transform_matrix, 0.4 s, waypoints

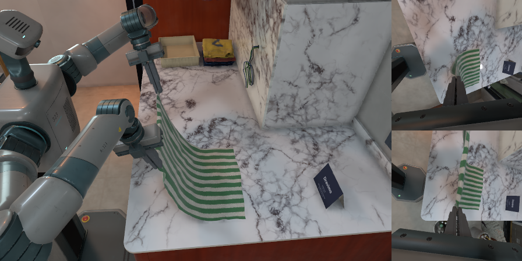R 457 -206 300, 27 24 -93, 96 -1 27, 4. L 449 140 337, 26 -25 -93, 96 -1 27, 2. Base. Camera 548 -807 959, 3 75 -66, 100 -5 -1
right matrix: -0.053 0.962 0.269 0.457 0.971 -0.013 0.239 -0.206 0.233 0.274 -0.933 0.300; gripper: 0.004
left matrix: 0.075 0.962 0.264 0.449 0.969 -0.008 -0.246 0.140 -0.235 0.274 -0.933 0.337; gripper: 0.002
base: 0.000 0.000 0.000

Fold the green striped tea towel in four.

right matrix: -0.033 0.982 0.183 0.439 0.970 -0.013 0.243 -0.208 0.242 0.186 -0.952 0.249; gripper: 0.005
left matrix: 0.053 0.982 0.179 0.433 0.971 -0.009 -0.240 0.138 -0.234 0.187 -0.954 0.288; gripper: 0.000
